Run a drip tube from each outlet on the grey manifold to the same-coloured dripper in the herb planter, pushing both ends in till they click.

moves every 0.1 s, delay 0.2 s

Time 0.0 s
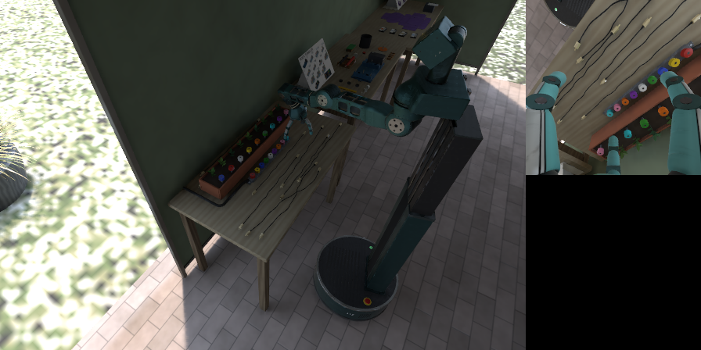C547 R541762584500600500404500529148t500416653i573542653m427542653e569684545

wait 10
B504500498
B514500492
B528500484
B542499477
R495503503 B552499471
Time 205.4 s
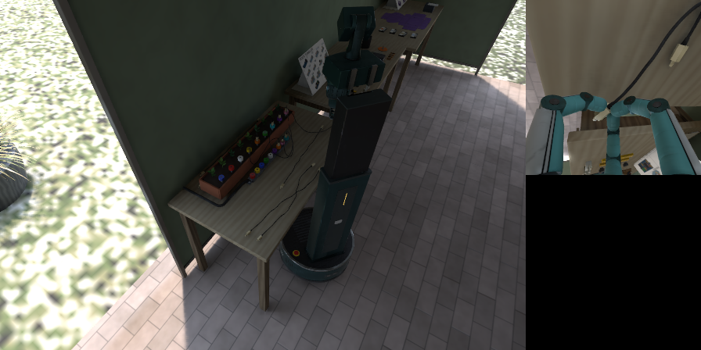C547 R629818679488594531437469571006t500481637i504502635m492505636e602753612

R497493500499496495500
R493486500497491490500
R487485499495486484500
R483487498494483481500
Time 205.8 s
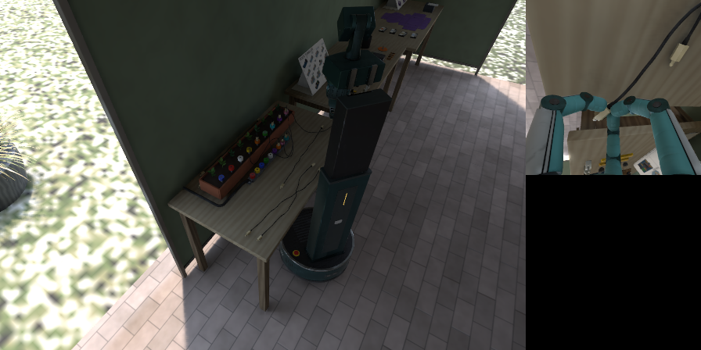C547 R629817679490595530435471570006t500481637i504502635m492505636e601753612

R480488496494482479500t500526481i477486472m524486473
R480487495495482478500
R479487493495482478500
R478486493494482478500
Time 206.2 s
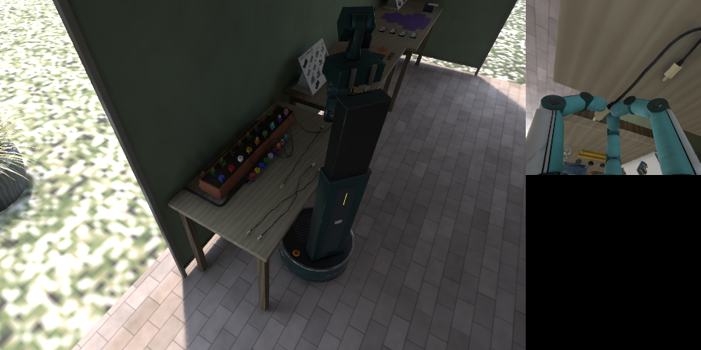C547 R623811678509597522416495554006t500481637i504502635m492505636e592756610

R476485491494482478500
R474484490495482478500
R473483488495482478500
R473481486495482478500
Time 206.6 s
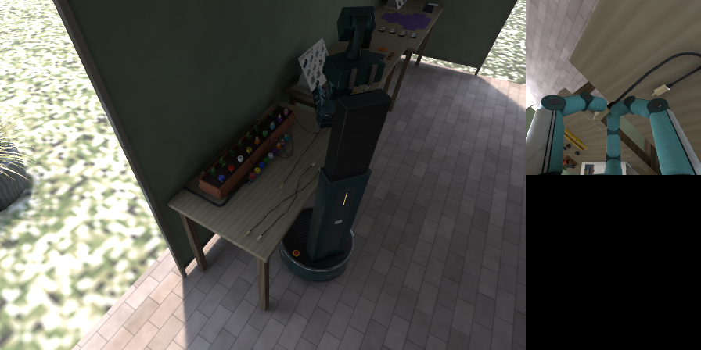C547 R615805675534592520408528529006t500481637i504502636m492505636e582761603

R472480484495482478500
R472480482495482478500
R471480481496482478500
R471480480496482478500
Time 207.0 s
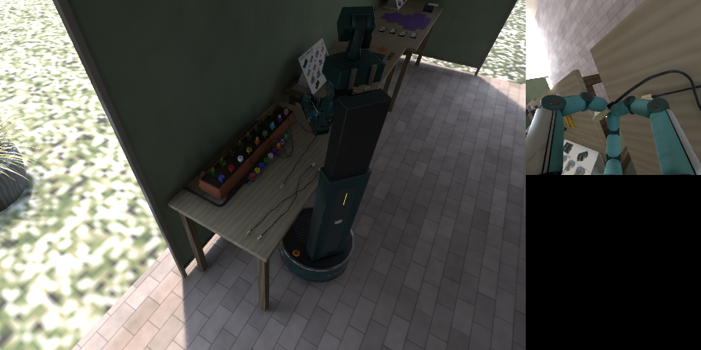C547 R604797669556579525418557503006t500481637i504502636m492505636e575765592

R471481478496483478500
R471481477495482478500
R472482476495482478500
R473483475496482479500
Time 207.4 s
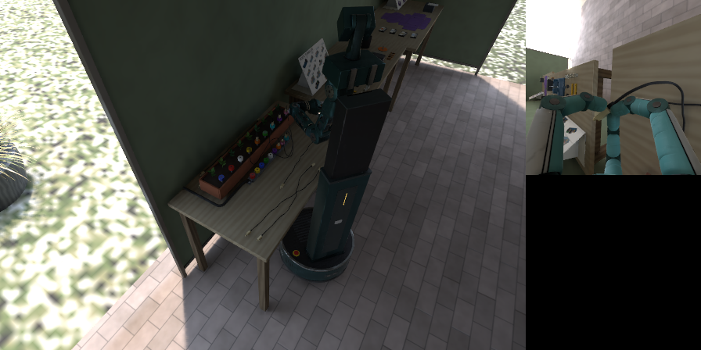C547 R592788661571560537443579480006t500481637i504502636m492505636e574769579

R474485475496482478500
R475486476495482478500
R476488477495483478500
R477491478495483478500
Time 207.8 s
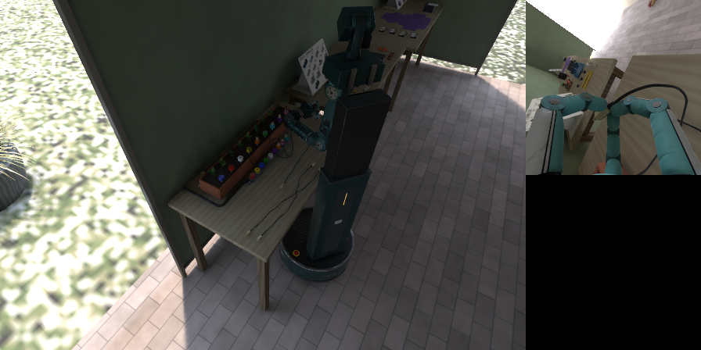C547 R580780651575540553478590463006t500481637i504502636m492505636e579771567

R477494479495482478500
R477495480495482478500
R477498482495483478500
R477500483495483478500
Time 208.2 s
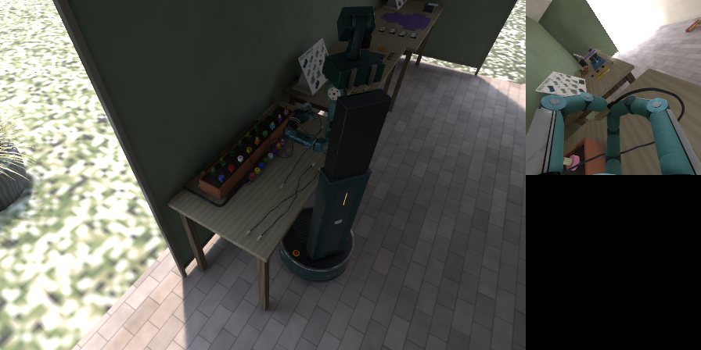C547 R569775642569521570518588456006t500481637i504502636m492505636e589771560

R477503484496482477500
R477505484496482477500
R476507485496483477500
R475509485497483478500
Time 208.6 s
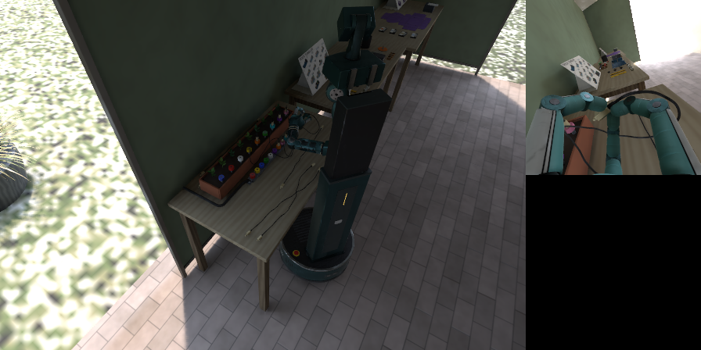C547 R559774635553506584556573460006t500481637i504502636m492505636e599769557

R474512485498482478500
R473515484498482478500
R472517484499482478500
R472518483499481478500
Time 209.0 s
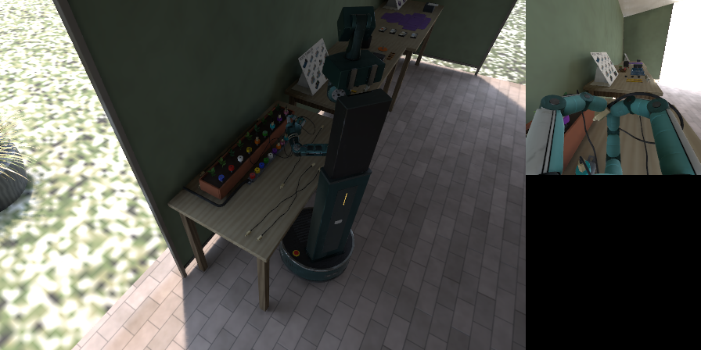C547 R548777629531496595584548475006t500481637i504502636m492505636e607768558

R471521481500481478500
R471523479500480479500
R470526477501480479500
R470528476501480480500
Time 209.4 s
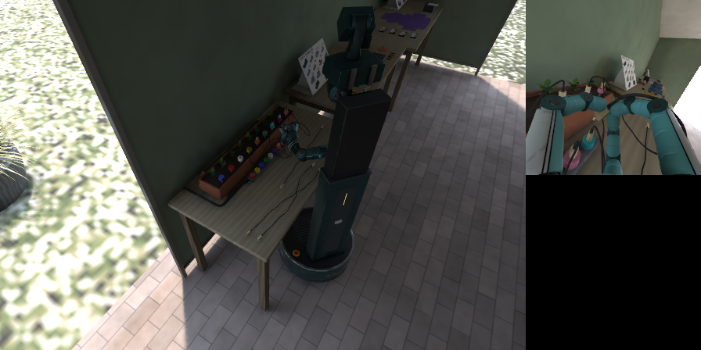C547 R535785622502492600598518499006t500481637i504502636m492505636e611766561

R470530477501480481500
R472530479501481483500
R477527487500486487500
R483521495499491491500
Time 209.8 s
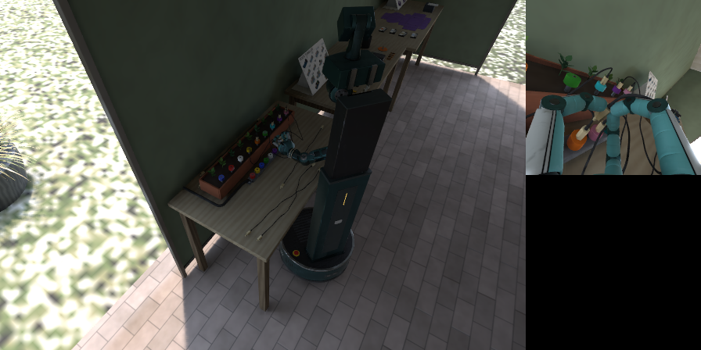C547 R521796612471494596595489528006t500481637i504502636m492505636e612766563

R490511500499495495500
R496504500500498498500
hold
hold
